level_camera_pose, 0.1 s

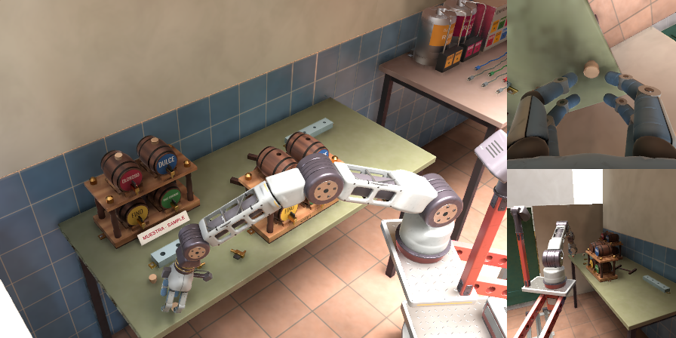R -241 1276 959, -34 94 -5, 16 0 -99, 38, tips 18 -27 146, 18 27 147, -18 26 146, -18 -26 146. Base. Camera 1329, 0 63 78, 100 0 0
R440819490466594495516500401038t500500500i500500500m500500500r500500500 B500500500

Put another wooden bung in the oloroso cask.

R439822490466594494516500401038
